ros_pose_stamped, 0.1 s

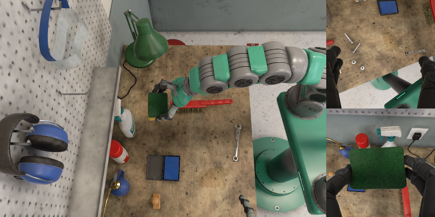R 720 -114 1267, 68 -5 -73, -6 -100 2, 79, tips 0 -52 145, 12 43 147, -12 44 147. L 524 271 1163, 27 -44 -85, -44 -85 30, 126, tips 0 75 145, 12 -74 147, -12 -74 147. Camera 669 245 2079, 4 -39 -92, -99 9 -8
right_pose: {position: {x: 0.7197, y: -0.1137, z: 1.2670}, orientation: {x: 0.929, y: -0.023, z: 0.368, w: 0.018}}
right_gripper: {position: 0.0788}
right_thumb: {thumb_x: 0.0000, thumb_y: -0.0523, thumb_z: 0.1452}
right_index: {index_x: 0.0115, index_y: 0.0432, index_z: 0.1470}
right_middle: {middle_x: -0.0115, middle_y: 0.0440, middle_z: 0.1467}
left_pose: {position: {x: 0.5238, y: 0.2713, z: 1.1628}, orientation: {x: 0.943, y: -0.193, z: 0.185, w: 0.198}}
left_gripper: {position: 0.1261}
left_thumb: {thumb_x: 0.0000, thumb_y: 0.0752, thumb_z: 0.1454}
left_index: {index_x: 0.0115, index_y: -0.0741, index_z: 0.1465}
left_middle: {middle_x: -0.0115, middle_y: -0.0741, middle_z: 0.1465}

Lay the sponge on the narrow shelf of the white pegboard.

right_pose: {position: {x: 0.7439, y: -0.1441, z: 1.3062}, orientation: {x: 0.922, y: -0.036, z: 0.386, w: 0.022}}
right_gripper: {position: 0.0637}
right_thumb: {thumb_x: 0.0000, thumb_y: -0.0488, thumb_z: 0.1454}
right_index: {index_x: 0.0115, index_y: 0.0410, index_z: 0.1469}
right_middle: {middle_x: -0.0115, middle_y: 0.0415, middle_z: 0.1466}
left_pose: {position: {x: 0.5239, y: 0.2712, z: 1.1629}, orientation: {x: 0.943, y: -0.193, z: 0.185, w: 0.198}}
